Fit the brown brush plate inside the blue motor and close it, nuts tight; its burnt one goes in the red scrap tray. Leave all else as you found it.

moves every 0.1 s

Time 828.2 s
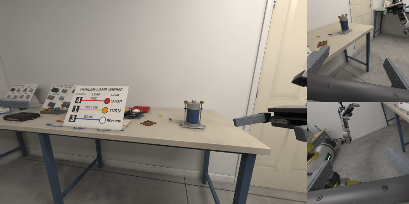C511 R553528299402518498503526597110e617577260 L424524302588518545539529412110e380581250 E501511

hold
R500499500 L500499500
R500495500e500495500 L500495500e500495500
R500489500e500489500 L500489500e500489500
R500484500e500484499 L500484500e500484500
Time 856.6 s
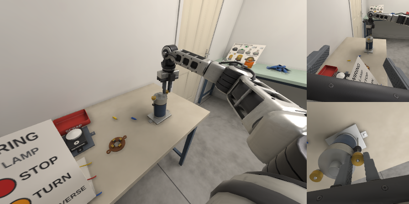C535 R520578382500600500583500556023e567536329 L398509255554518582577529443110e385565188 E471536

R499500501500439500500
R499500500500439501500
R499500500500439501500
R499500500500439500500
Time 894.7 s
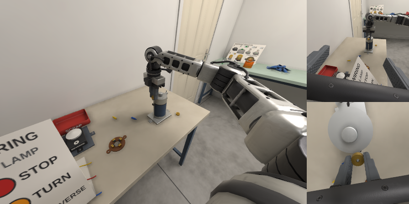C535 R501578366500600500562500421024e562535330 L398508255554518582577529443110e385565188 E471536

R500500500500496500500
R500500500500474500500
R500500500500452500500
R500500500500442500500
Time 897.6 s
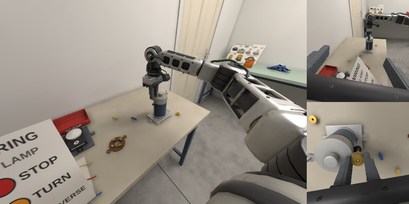C535 R501577366500600500438500422024e562534330 L398508255554518582577529443110e385565188 E471536

hold
hold
hold
R500500500500504500500
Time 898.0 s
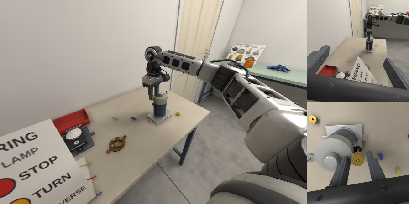C535 R501577366500600500438500422035e562534330 L398508255554518582577529443110e385565188 E471536

R500500500500524500500
R500500500500546500500
R500500500500557500500e501499501
R500501500500560500500
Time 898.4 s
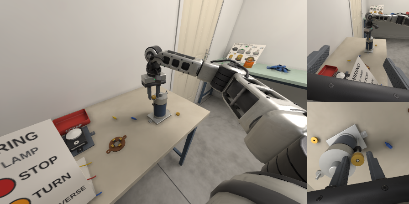C535 R501577366500600500406500467035e562534330 L398508255554518582577529443110e385565188 E471536

R500500500500560500500
R500500500500559500500
R500500500500559500500
R500500500500560500500
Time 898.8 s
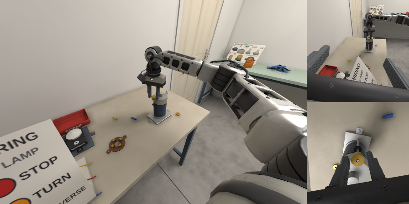C535 R501578366500600500414500551035e562534330 L398509255554518582577529443110e385565188 E471536

R500500500500560500500e502498500
R500500500500560500500
R500500500500559500500
R500500500500559500500
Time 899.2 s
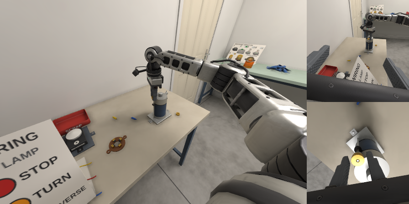C535 R501578366500600500485500599035e562534330 L398509255554518582577529443110e385565188 E471536

R500500500500560500500
R500500500500560500500
R500500500500559500500
R500500500500559500500
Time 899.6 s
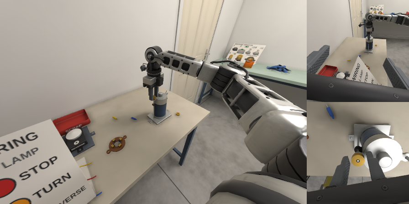C535 R501578366500600500567500575035e562535330 L398509255554518582577529443110e385565188 E471536

R500500500500560500500
R500500500500560500500
R500500500500559500500e500497501
R500500500500559500500
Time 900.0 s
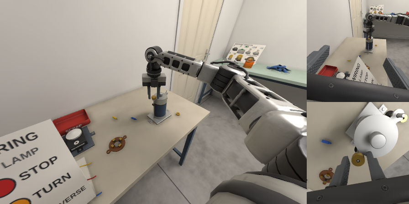C535 R501578366500600500600500496035e563535330 L398509255554518582577529443110e385565188 E471536

R500500500500560500500
R500500500500560500500
R500500500499559500500
R500500499499559500500
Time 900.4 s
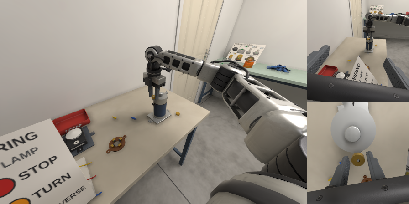C535 R501577366500600500561500421035e563535330 L398508255554518582577529443110e385565188 E471536

R500500499500559500500
R500500500500556500500
R500500500500536500500
hold
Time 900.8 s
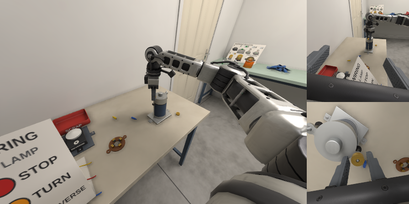C535 R501577366500600500492500400035e563535330 L398508255554518582577529443110e385565188 E471536

hold
hold
R500500500500500500465
hold
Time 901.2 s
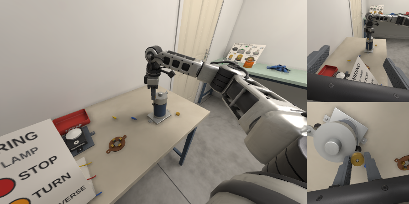C535 R501577366500600500490500400024e562535330 L398508255554518582577529443110e385565188 E471536

hold
hold
R500500500500487500500
R500500500500464500500
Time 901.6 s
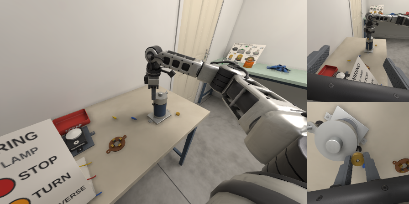C535 R501577366500600500504500400024e562535330 L398508255554518582577529443110e385565188 E471536

R500500500500447500500
R500499500500442500500
R500499500500441500500
R500499500500441500500
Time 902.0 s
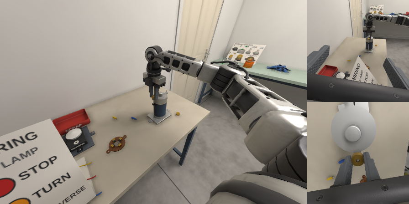C535 R501577366500600500578500438024e562535330 L398508255554518582577529443110e385565188 E471536

R500499500500441500500
R500499500500441500500
R500499500500441500500
R500499500501440500500e500495501
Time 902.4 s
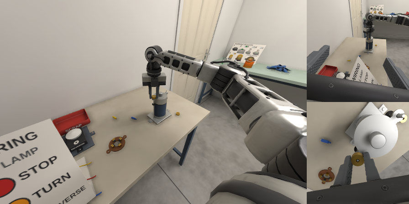C535 R501577366500600500598500519024e562535330 L398508255554518582577529443110e385565188 E471536

R499499500501440500500
R499499500500441500500
R499498500500441500500
R499498500501441500500
